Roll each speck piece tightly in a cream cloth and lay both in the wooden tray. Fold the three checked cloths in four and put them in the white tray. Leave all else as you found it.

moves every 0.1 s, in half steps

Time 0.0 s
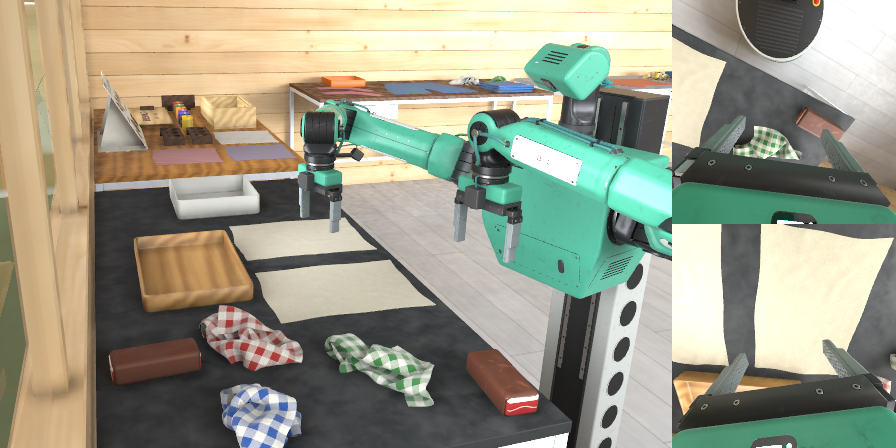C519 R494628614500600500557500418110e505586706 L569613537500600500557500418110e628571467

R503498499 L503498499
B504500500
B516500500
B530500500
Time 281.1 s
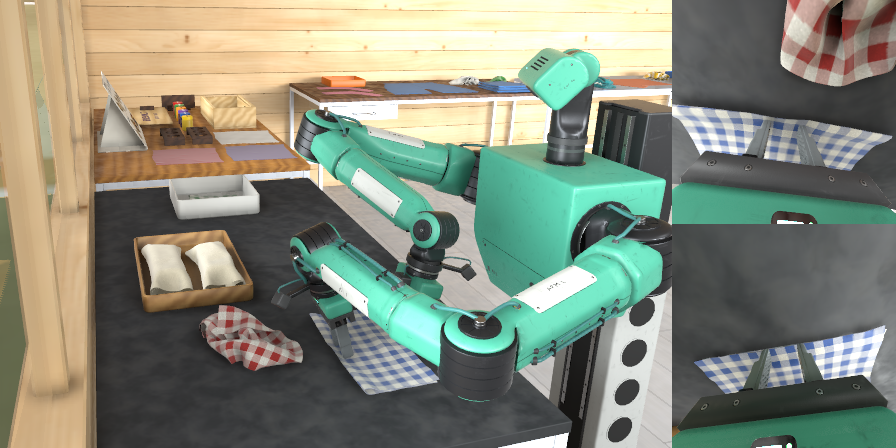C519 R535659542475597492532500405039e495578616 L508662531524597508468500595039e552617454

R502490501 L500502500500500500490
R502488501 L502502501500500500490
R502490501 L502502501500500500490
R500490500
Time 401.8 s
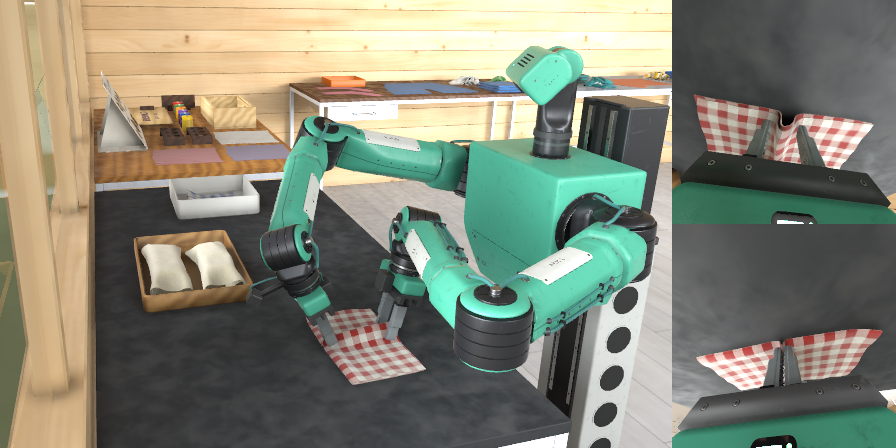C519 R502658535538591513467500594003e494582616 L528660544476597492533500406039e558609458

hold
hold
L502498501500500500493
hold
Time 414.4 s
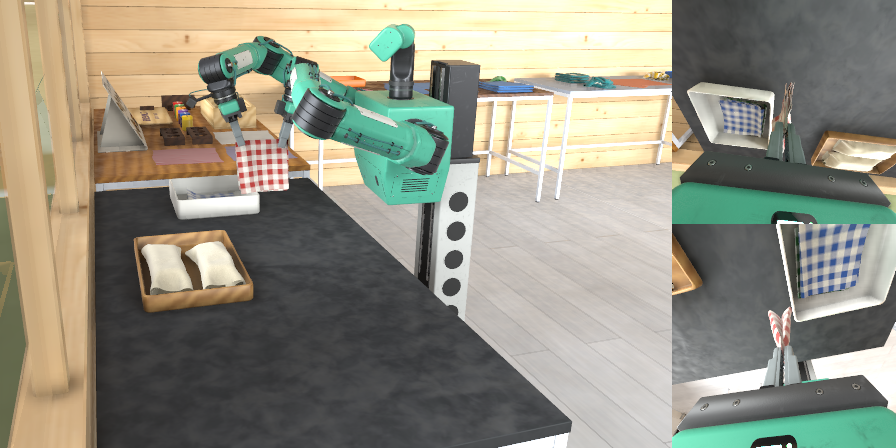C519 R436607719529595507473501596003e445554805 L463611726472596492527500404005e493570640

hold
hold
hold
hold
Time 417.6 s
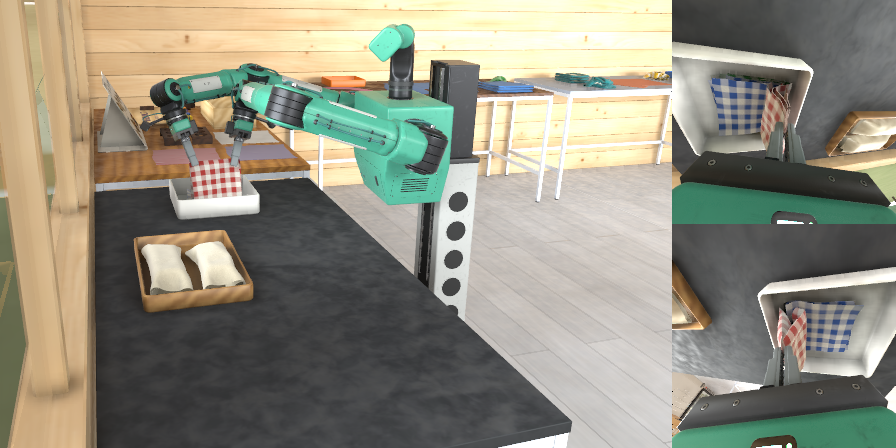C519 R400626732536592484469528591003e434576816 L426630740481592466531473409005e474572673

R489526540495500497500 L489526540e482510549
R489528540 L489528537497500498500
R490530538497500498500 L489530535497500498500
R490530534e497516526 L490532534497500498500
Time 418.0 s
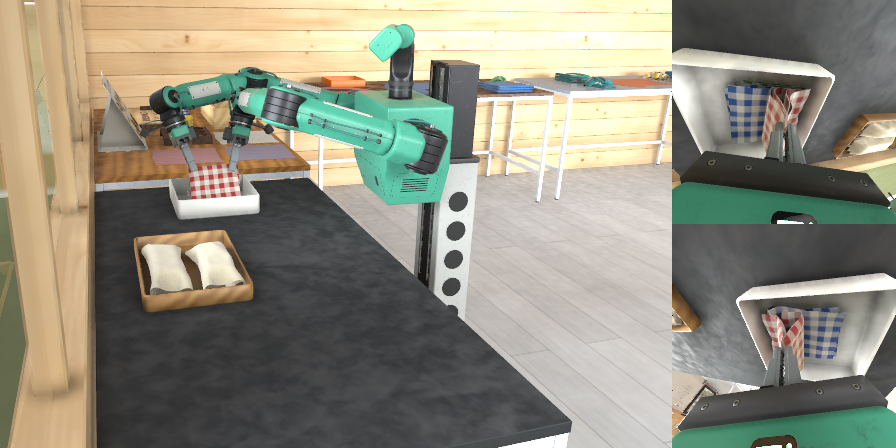C519 R398632740538591481470532590003e433580824 L423636748482591463530469410005e470574682

R490532534496500500500 L490532534496500500500
R493532533496500500500 L491532532496500500500
R493534533495500497500 L491534532496500500500
R491534532495500497500 L491536532496502500500
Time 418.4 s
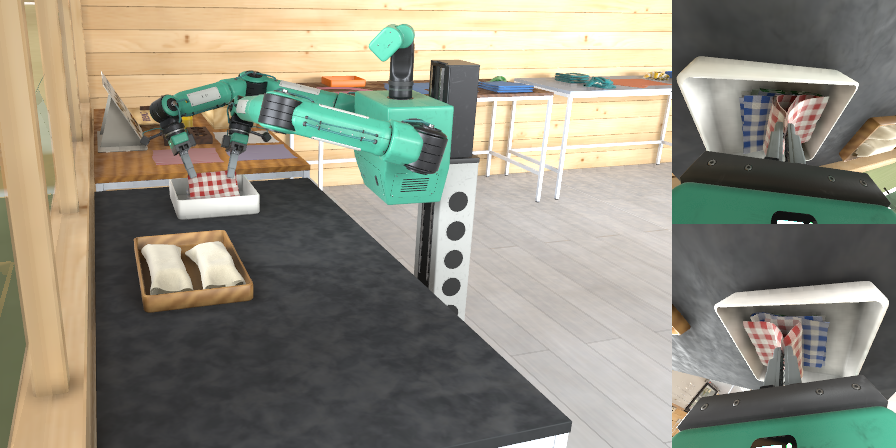C519 R395640747539589478470535589003e432584831 L421644755483590460530466411005e467579691

R492536530 L491536532496502500500
R493536528497500501500 L492534530497500498500
R493532528 L493532528
R492526527502500501500 L493526526502500501500
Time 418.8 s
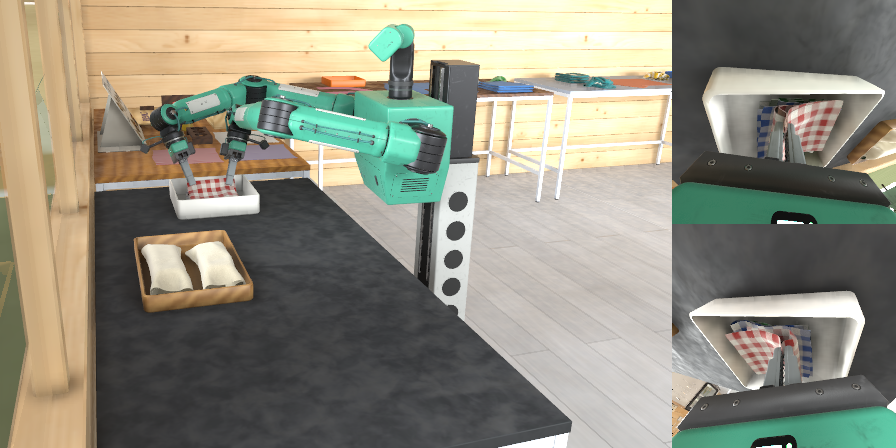C519 R393647753539589476470536588003e432588836 L419651762484589458530464412005e465584700

R494520524504500500500 L494520524505500503500
R496510516506500501500 L496510516507500504500
R499504511507500504500 L499504511508500502500
hold
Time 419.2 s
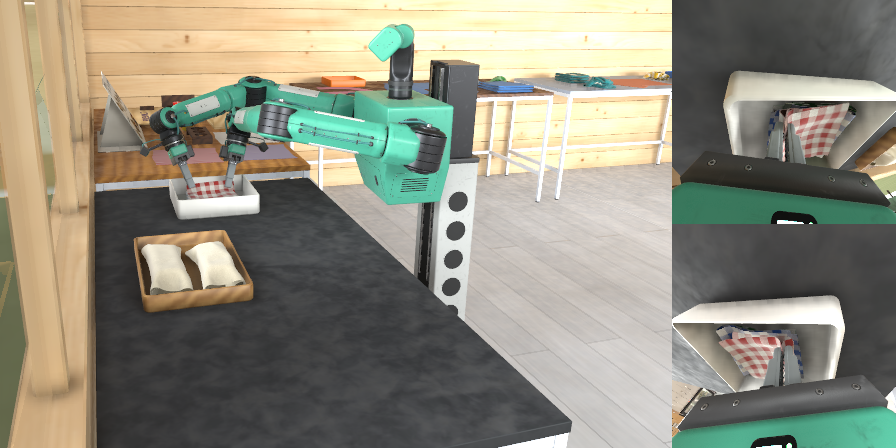C519 R392650756538590480470533590003e432589837 L418653765482591462530468410005e465587702

L503500499502500501500
L503500499
hold
hold
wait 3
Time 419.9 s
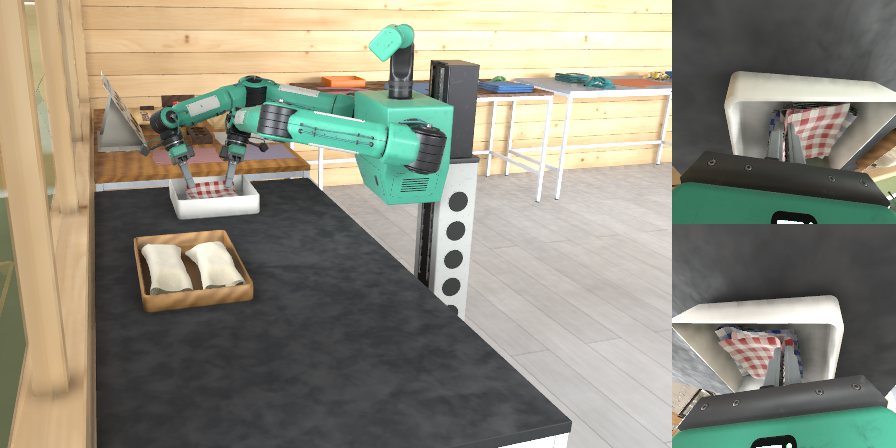C519 R392650756538591481470532590003e432588837 L418654765482591463531469410005e465587702

R504498497 L502496497e502494501
L503496495
hold
hold
hold
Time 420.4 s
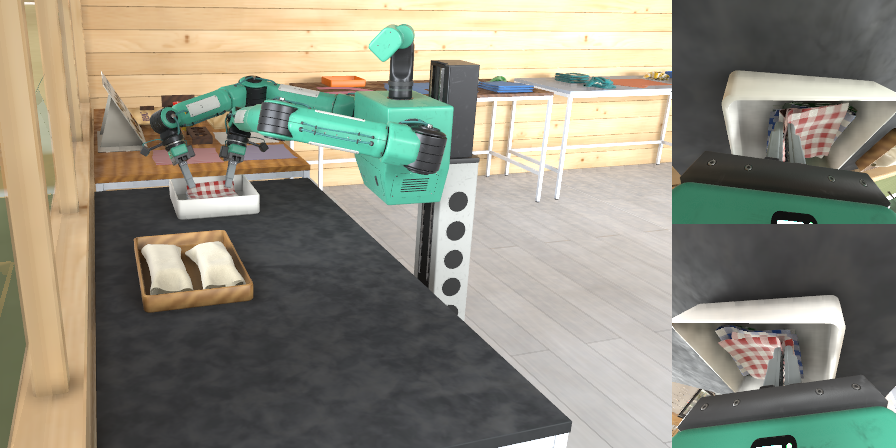C519 R392650756538591481470532590003e432588837 L418653765482591463531469410005e465586701

R502498501 L501498503
R500498504 L502498505
R499498511503500499500 L500498509502500501500
R498498512 L498498512
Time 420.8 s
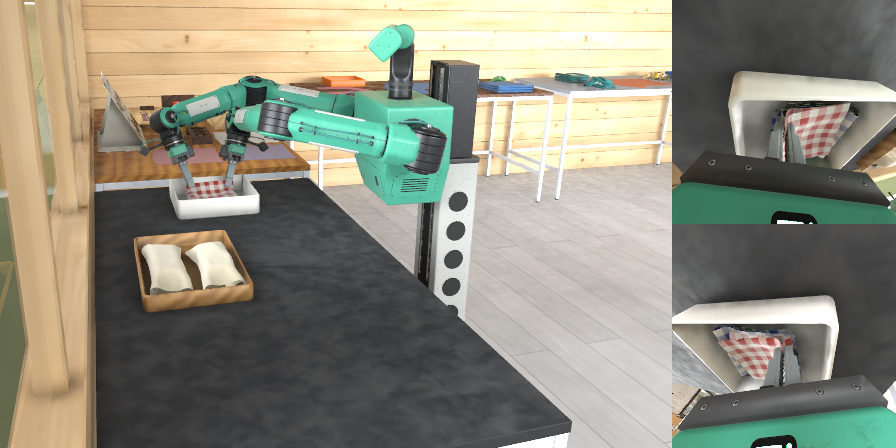C519 R391650758538591481470531590003e432589838 L417653766482591463531470410005e465586702

R499498511502500501500 L498498512502500501500
R501498507 L500500509
R503496504502500501500
hold
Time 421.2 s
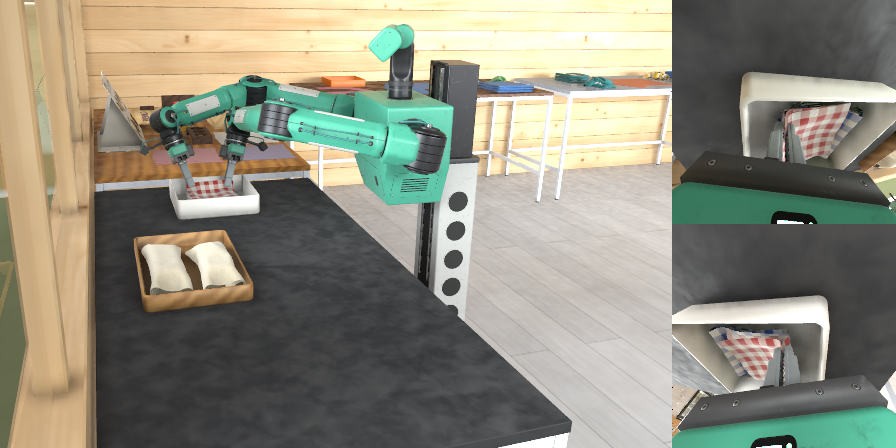C519 R391650759537591482470530590003e432588839 L417654768482591464531470410005e465587704

hold
hold
R503498499500500500510
R503498499500500500504
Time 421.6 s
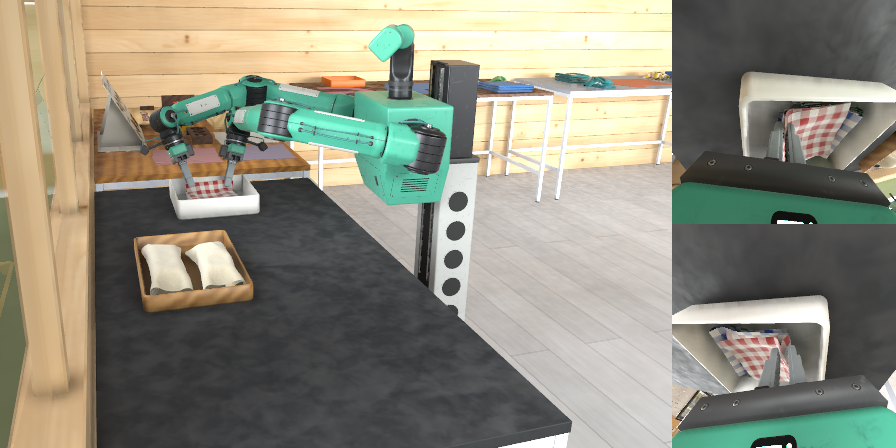C519 R391650759538591482470530591013e432588838 L417654768481591464531470410005e465587704

R502498497500500500503 L504496497502500501511
R503498495 L503496495
R504498493502500501509 L504496493502500501520
R506496494503500502500 L504498493503500502500
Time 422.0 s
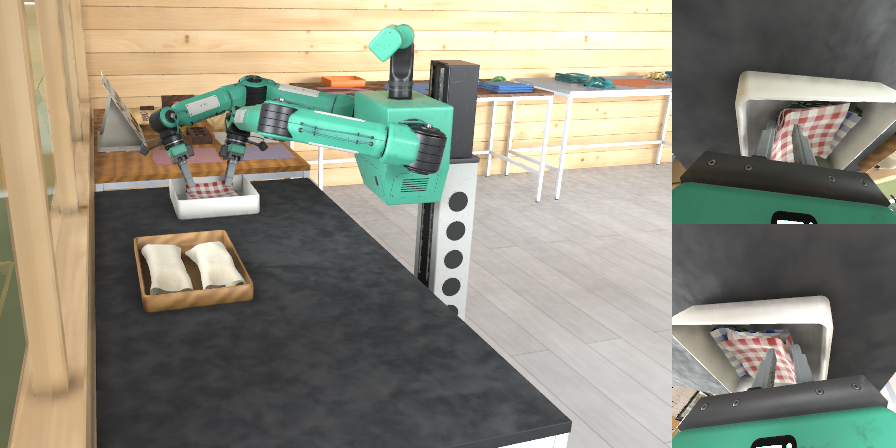C519 R391650758537591483470529591024e432588838 L417653767481592465531472409025e465586703

R505494496505500503504 L505494496506500501503
R504486497505500503500 L504486497506500501500
R504474497508500502500 L504474497508500502500
R503452499510500503500e503470479 L504454497510500503500
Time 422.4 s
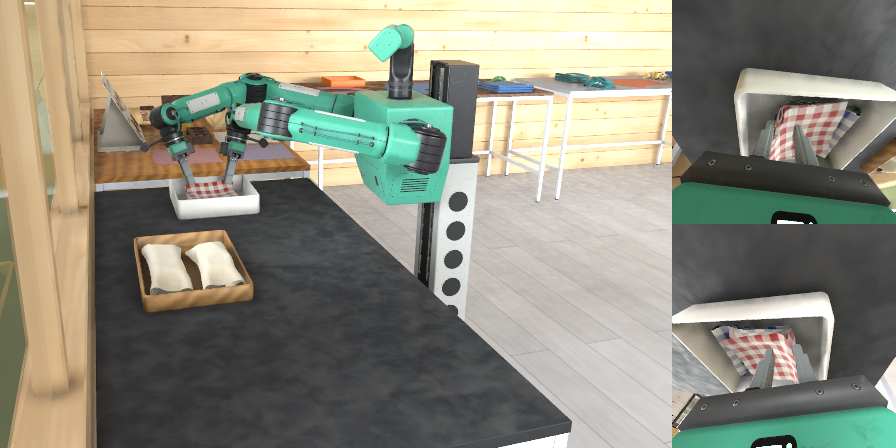C519 R391646758536592487469524592028e432586836 L417650767480593470531477408028e465585699

R504434497511500504504e506458476 L505434498511500504505
R507420495511500504500 L507422495510500506500
R512418491511500504500 L512418491511500504500
R515418485511500504500 L515418485510500503500e514462467
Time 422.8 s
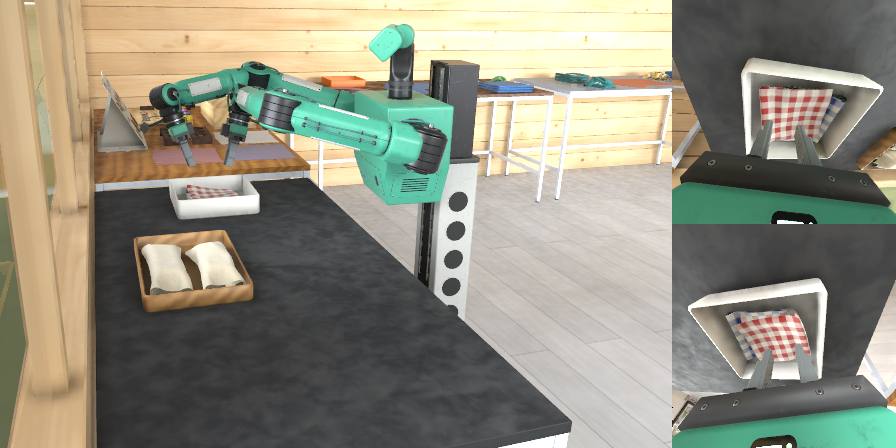C519 R393631757533594495469516594032e434576832 L418634766477595478532485406033e467579693

R516422484510500503503 L517422482508500502500e516462468
R512438486508500502500 L515438485505500503500e512472475
R510458490 L509460491503500502503e507486483
L505480496e504492493
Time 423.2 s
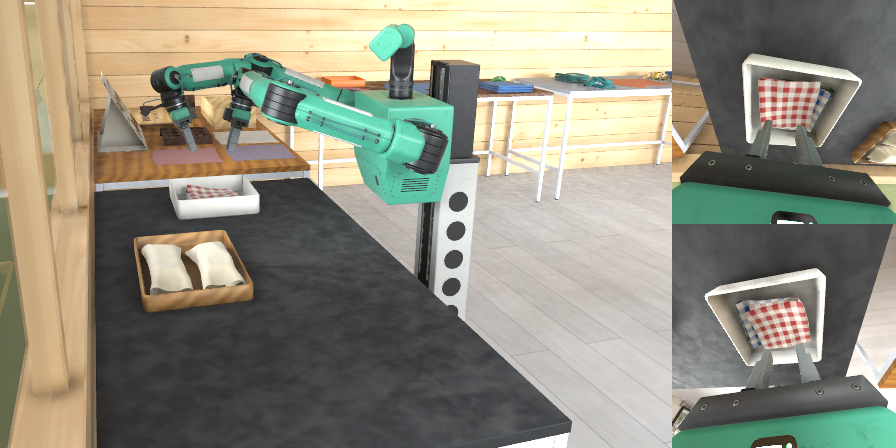C519 R395620755532595499469511594035e436569828 L421624763475595481532489406034e470572688

R504494497
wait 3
R503498499
hold
hold
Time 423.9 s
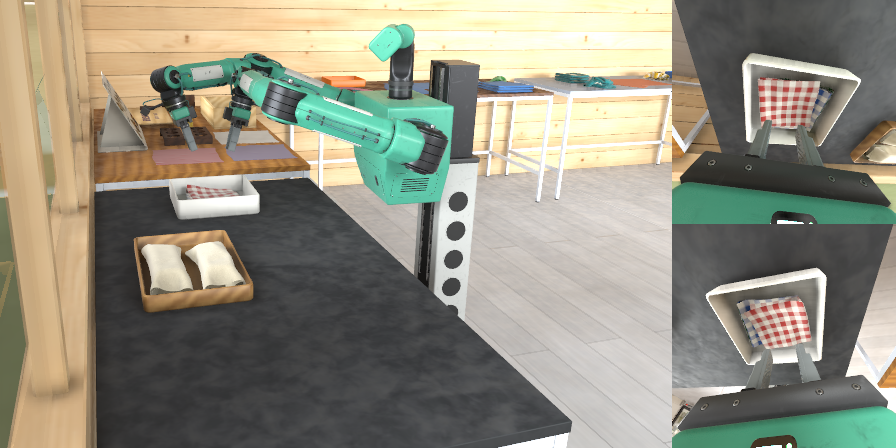C519 R395619754532595499469512594035e436569828 L421623763475595481532489406036e470571688

R509494505501500503503 L511494492503500499503
R518488512501500503510 L523488488503500499509
R533478523500498504500 L540480477504500497500
R545470534499498506508 L557472468506500497509
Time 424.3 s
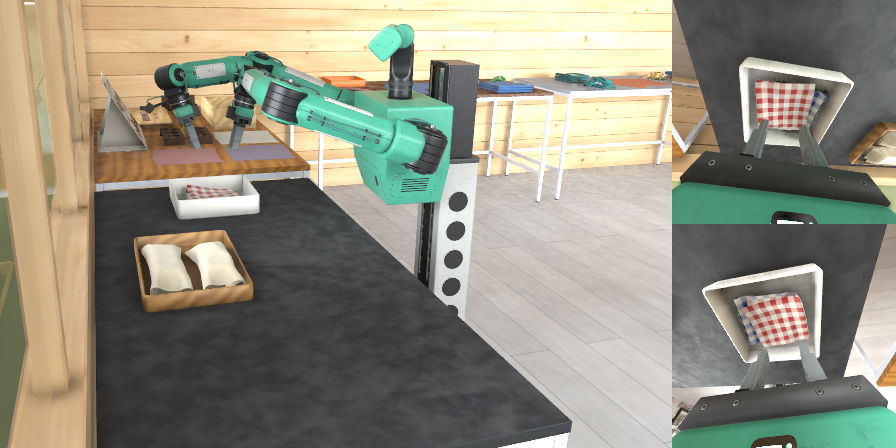C519 R398617757530595499468511594045e437567833 L425621761476596482532490406045e471571684

R555464542498500508500 L570466461506500497500
R559460546500500509509 L577462456506500497508
R561460547500500509500 L579462457507500495500
R561460547500498509508e533472564 L578462454508498493509
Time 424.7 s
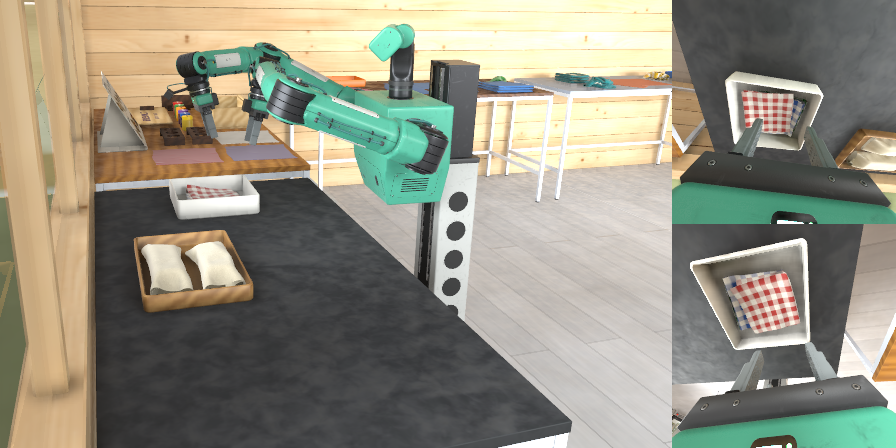C519 R409610767524597499467510594062e443561848 L439614753478597488531495405062e476568670

R561462547500498509500 L577462456506498494500e531486440
R561460547500500509508 L577462456506500494507e534484443
R557462546499500506500 L573464459506500494500
R551466540500500504500 L566470464506498494500
